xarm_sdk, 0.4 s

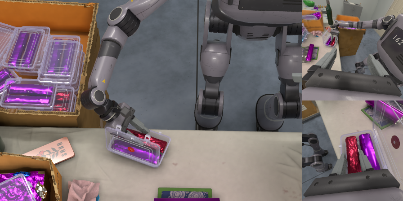R 505 -403 38, 23 69 -69, 95 -31 0, 39. L 434 37 361, -30 -85 -43, -95 31 3, 94. Camera 1276 -286 1448, -54 -6 -84, -6 100 -3
right.set_servo_cartesian([505.0, -403.0, 38.2, 179.9, -46.4, 71.8])
right.set_gripper_position(356)
left.set_servo_cartesian([434.0, 37.2, 360.6, 175.4, -64.3, -104.2])
left.set_gripper_position(850)

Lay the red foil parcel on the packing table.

right.set_servo_cartesian([505.3, -402.3, 35.0, 179.4, -55.7, 72.7])
right.set_gripper_position(315)
left.set_servo_cartesian([434.8, 36.7, 360.3, 175.3, -64.3, -104.0])
